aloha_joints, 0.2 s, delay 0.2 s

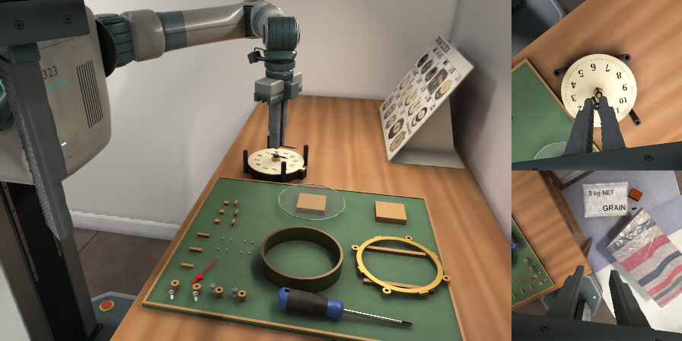R joints 150 72 -116 105 -64 115 -110, 429 -490 347, 0 1 -100, -57 -82 -1, 40. L joints 92 53 -87 126 -86 93 -132, 481 249 84, -1 1 -100, 44 90 0, 11. Torso joints 620. Base. Camera 626 -665 508, -19 86 -48, 98 21 0
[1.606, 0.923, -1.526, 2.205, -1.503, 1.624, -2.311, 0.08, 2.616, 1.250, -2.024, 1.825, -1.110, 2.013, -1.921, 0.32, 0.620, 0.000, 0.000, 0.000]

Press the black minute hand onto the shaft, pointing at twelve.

[1.577, 0.923, -1.539, 2.193, -1.512, 1.638, -2.476, 0.00, 2.616, 1.250, -2.024, 1.825, -1.110, 2.013, -1.921, 0.32, 0.620, 0.000, 0.000, 0.000]
